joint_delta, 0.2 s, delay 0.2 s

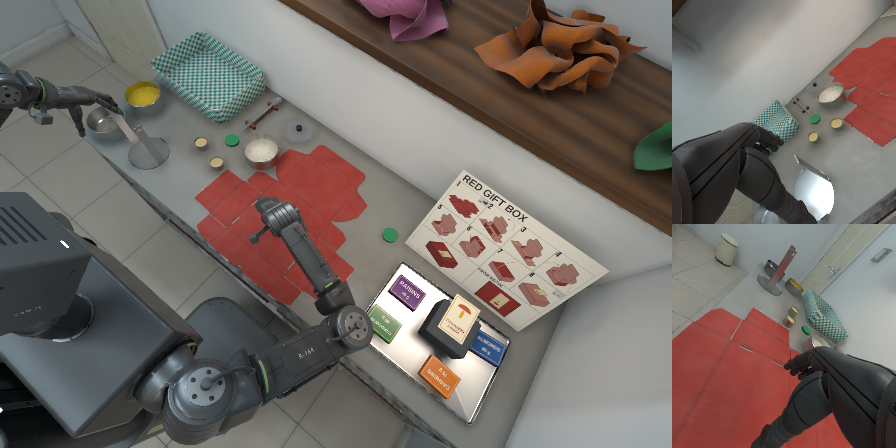R joints 57 28 -74 108 59 -61 5, 443 36 85, 0 0 -100, 36 93 0, 81, tips 13 -10 103, 18 89 104, 3 90 105, -11 90 102, -24 88 86. L joints -58 62 85 127 86 -81 9, 328 465 278, 0 0 -100, -100 0 0, 81, tips 13 10 103, 18 -89 104, 3 -90 105, -11 -90 102, -24 -88 86. Torso joints 685. Base. Camera 206 -308 967, 37 19 -91, 61 -79 8

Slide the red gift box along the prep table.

R433486466422453584447500t500500500i500500500m500500500r500500500l500500500 B500500500
